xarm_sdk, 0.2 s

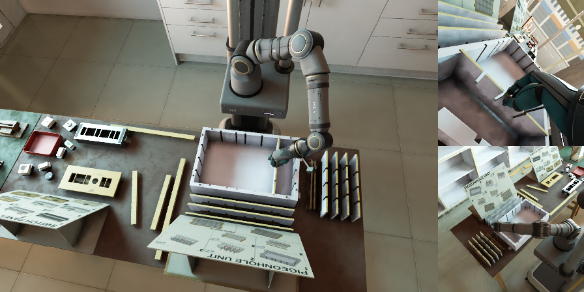R 418 164 76, 2 -7 -100, 2 -100 7, 0, tips 11 33 104, 17 46 105, 1 46 104. Base. Camera 877 96 1079, -45 -15 -88, -17 98 -8
arm.set_servo_cartesian([418.4, 163.7, 76.4, 176.0, -1.1, 1.2])
arm.set_gripper_position(0)
arm.move_thumb(11.5, 33.5, 104.1)
arm.move_index(16.8, 45.6, 104.7)
arm.move_middle(1.4, 45.7, 104.4)
base.move(0.0, 0.0, 0.0)

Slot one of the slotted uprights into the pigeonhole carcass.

arm.set_servo_cartesian([418.4, 164.0, 71.9, 176.1, -1.1, 1.2])
arm.move_thumb(14.9, 65.8, 86.0)
arm.move_index(16.5, 21.8, 90.8)
arm.move_middle(4.7, 31.8, 96.4)
